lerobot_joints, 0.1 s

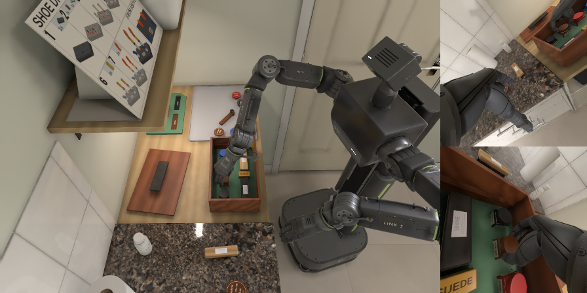R joints 108 22 -127 89 74 -35 49, 609 -55 58, 5 -10 -99, 86 51 -1, 33, tips 12 16 104, 20 61 105, 5 62 105, -9 36 47, -18 35 43. L joints -15 118 17 124 91 -43 36, 468 285 190, 0 0 -100, -97 25 0, 81, tips 13 10 103, 18 -89 104, 3 -90 105, -11 -90 102, -24 -88 86. Torso joints 733. Base. Camera 780 581 1088, -15 -61 -78, -96 28 -3
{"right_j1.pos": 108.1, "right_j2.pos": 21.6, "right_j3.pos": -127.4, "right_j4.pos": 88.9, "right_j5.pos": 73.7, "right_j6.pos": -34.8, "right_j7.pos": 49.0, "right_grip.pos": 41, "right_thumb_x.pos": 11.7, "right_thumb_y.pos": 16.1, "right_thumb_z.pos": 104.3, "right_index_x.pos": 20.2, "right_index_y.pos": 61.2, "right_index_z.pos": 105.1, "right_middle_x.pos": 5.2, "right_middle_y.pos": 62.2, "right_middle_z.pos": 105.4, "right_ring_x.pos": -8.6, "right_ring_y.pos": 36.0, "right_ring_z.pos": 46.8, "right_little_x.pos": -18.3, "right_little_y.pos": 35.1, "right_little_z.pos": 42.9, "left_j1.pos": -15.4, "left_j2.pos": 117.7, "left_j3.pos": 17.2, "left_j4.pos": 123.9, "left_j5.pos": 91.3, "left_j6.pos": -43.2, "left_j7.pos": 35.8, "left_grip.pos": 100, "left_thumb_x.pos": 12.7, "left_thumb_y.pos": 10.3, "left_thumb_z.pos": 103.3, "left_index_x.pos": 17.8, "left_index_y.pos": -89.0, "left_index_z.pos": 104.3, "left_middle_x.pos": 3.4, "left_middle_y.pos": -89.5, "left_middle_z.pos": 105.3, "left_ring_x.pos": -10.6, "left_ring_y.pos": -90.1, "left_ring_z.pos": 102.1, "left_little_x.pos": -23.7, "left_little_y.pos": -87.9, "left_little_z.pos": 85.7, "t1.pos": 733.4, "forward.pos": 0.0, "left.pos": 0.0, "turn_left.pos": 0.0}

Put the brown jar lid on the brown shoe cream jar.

{"right_j1.pos": 106.3, "right_j2.pos": 19.6, "right_j3.pos": -124.1, "right_j4.pos": 89.5, "right_j5.pos": 65.0, "right_j6.pos": -47.7, "right_j7.pos": 69.9, "right_grip.pos": 23, "right_thumb_x.pos": 13.6, "right_thumb_y.pos": 33.7, "right_thumb_z.pos": 100.4, "right_index_x.pos": 19.0, "right_index_y.pos": 53.6, "right_index_z.pos": 103.9, "right_middle_x.pos": 5.2, "right_middle_y.pos": 53.0, "right_middle_z.pos": 103.1, "right_ring_x.pos": -8.7, "right_ring_y.pos": 36.2, "right_ring_z.pos": 46.4, "right_little_x.pos": -18.0, "right_little_y.pos": 35.0, "right_little_z.pos": 42.9, "left_j1.pos": -15.4, "left_j2.pos": 117.7, "left_j3.pos": 17.2, "left_j4.pos": 123.9, "left_j5.pos": 91.2, "left_j6.pos": -43.1, "left_j7.pos": 35.9, "left_grip.pos": 100, "left_thumb_x.pos": 12.6, "left_thumb_y.pos": 10.3, "left_thumb_z.pos": 103.3, "left_index_x.pos": 17.8, "left_index_y.pos": -89.0, "left_index_z.pos": 104.3, "left_middle_x.pos": 3.4, "left_middle_y.pos": -89.5, "left_middle_z.pos": 105.3, "left_ring_x.pos": -10.6, "left_ring_y.pos": -90.1, "left_ring_z.pos": 102.1, "left_little_x.pos": -23.7, "left_little_y.pos": -87.9, "left_little_z.pos": 85.8, "t1.pos": 733.7, "forward.pos": 0.0, "left.pos": 0.1, "turn_left.pos": 0.0}
